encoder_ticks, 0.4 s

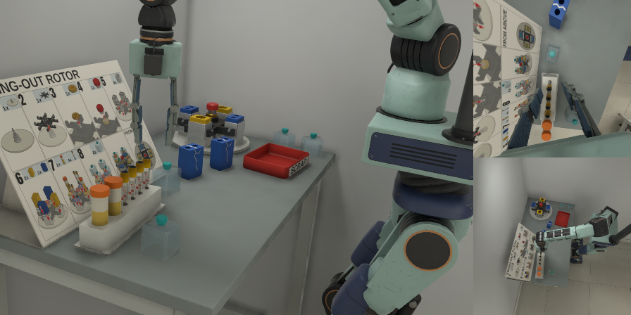R joints -61 48 -45 88 37 60 73, 501 290 163, 0 -1 -100, -92 -40 0, 49. Torso joints 398. Base. Camera -4 1139 468, 33 -88 -33, -92 -38 9
1353,2598,1533,3047,2474,2733,2873,49,398,0,0,2048

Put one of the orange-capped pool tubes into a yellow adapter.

1335,2686,1579,2833,2463,2816,2969,49,398,0,0,2048
